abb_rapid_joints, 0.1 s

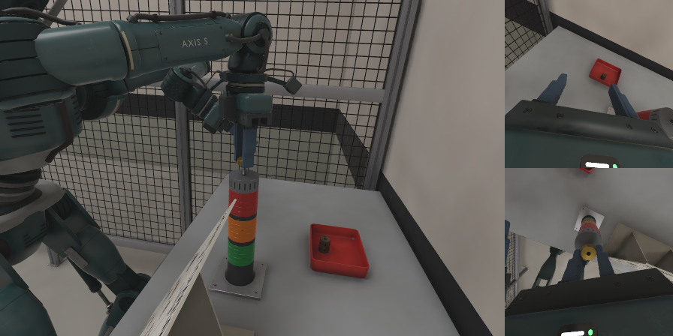R joints 104 5 -90 54 101 -100 -167, 556 -25 1046, 0 0 -100, 59 -80 0, 27. L joints 109 36 -104 119 48 -90 -78, 531 160 1037, 78 25 -58, 30 -96 -1, 78. Torso joints 347. Base. Camera 657 -506 1217, -16 92 -36, 98 19 5
T_ROB_R: MoveAbsJ [104.5,5.5,-89.6,54.4,100.9,-99.6,-166.6], vmax, fine, tool0;
T_ROB_R: g_MoveTo 26.8;
T_ROB_L: MoveAbsJ [109.2,36.3,-104.3,119.2,48.3,-90.4,-78.3], vmax, fine, tool0;
T_ROB_L: g_MoveTo 78.3;
Set_torso [346.9];
Set_base [0.0,0.0,0.0];

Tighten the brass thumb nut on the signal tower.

T_ROB_R: MoveAbsJ [103.4,6.0,-89.8,55.7,100.3,-98.6,-166.0], vmax, fine, tool0;
T_ROB_R: g_MoveTo 0.0;
Set_base [-0.1,0.1,0.0];
